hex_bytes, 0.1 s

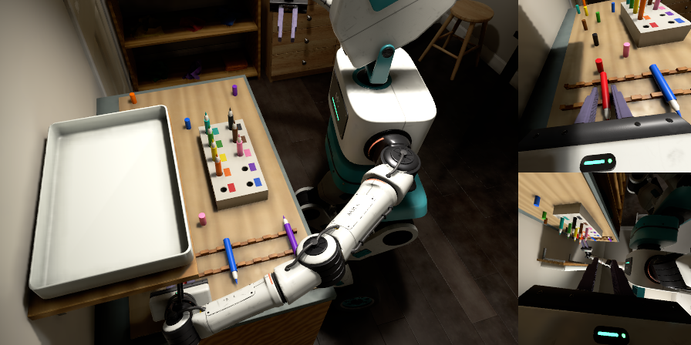R 93 660 1132, -8 37 -92, 100 0 -8, 31. L -200 899 411, -21 61 76, 96 0 27, 31. Base. Camera 929, 0 77 64, 100 0 0

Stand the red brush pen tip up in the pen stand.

800800800800800800C2B801800807800800800FF3800800800
